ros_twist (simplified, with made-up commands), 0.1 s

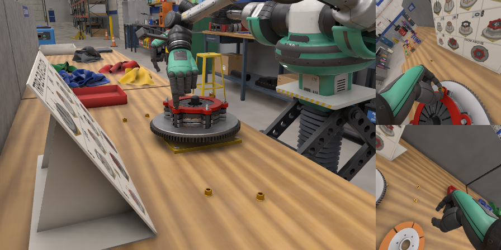R 450 -291 161, -1 0 -100, 99 -16 -1, 10, tips 15 29 125, 15 64 125, 7 44 75, -10 40 67, -22 39 60. L 520 40 123, 1 -1 -100, -28 -96 0, 1, tips 13 -35 124, 16 -57 125, 7 -45 63, -10 -43 56, -22 -42 51. Base. Camera 797 820 342, -35 -88 -32, -93 37 -1

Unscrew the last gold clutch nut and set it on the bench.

right_twist: {linear: {x: 0.000, y: 0.000, z: 0.000}, angular: {x: 0.00, y: 0.00, z: 0.00}}
right_gripper: {position: 0.010}
right_thumb: {thumb_x: 0.000, thumb_y: 0.000, thumb_z: 0.000}
right_index: {index_x: 0.000, index_y: 0.000, index_z: 0.000}
right_middle: {middle_x: 0.000, middle_y: 0.000, middle_z: 0.000}
right_ring: {ring_x: 0.000, ring_y: 0.000, ring_z: 0.000}
right_little: {little_x: 0.000, little_y: 0.000, little_z: 0.000}
left_twist: {linear: {x: -0.005, y: -0.007, z: 0.003}, angular: {x: -0.07, y: 0.01, z: 2.08}}
left_gripper: {position: 0.000}
left_thumb: {thumb_x: 0.000, thumb_y: 0.000, thumb_z: 0.000}
left_index: {index_x: 0.000, index_y: 0.000, index_z: 0.000}
left_middle: {middle_x: 0.000, middle_y: 0.000, middle_z: 0.000}
left_ring: {ring_x: 0.000, ring_y: 0.000, ring_z: 0.000}
left_little: {little_x: 0.000, little_y: 0.000, little_z: 0.000}
cmd_vel: {linear: {x: 0.000, y: 0.000}, angular: {z: 0.00}}
